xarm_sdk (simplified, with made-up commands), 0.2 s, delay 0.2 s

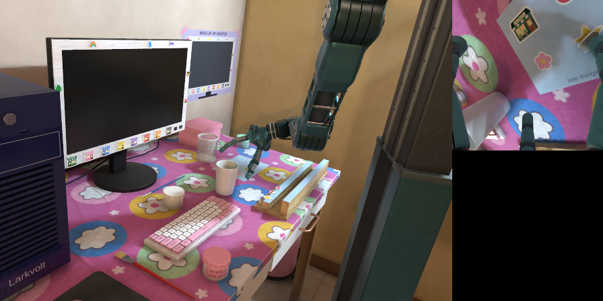R 305 -375 48, 48 17 -86, -87 4 -49, 148, tips 0 -84 152, 73 42 152, -73 42 153. Base. Camera 188 798 548, 14 -92 -36, -98 -19 11
arm.set_servo_cartesian([304.9, -375.4, 48.0, -150.5, 9.5, -87.0])
arm.set_gripper_position(850)
arm.move_thumb(0.0, -84.5, 152.3)
arm.move_index(73.2, 42.2, 152.4)
arm.move_middle(-73.0, 42.1, 152.7)
base.move(0.0, 0.0, 0.0)

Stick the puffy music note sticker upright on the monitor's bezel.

arm.set_servo_cartesian([298.4, -376.7, 52.5, -142.0, 11.6, -85.5])
arm.move_thumb(0.0, -84.5, 152.2)
arm.move_index(73.2, 42.3, 152.9)
arm.move_middle(-73.1, 41.7, 152.8)
base.move(-0.1, 0.0, 0.0)
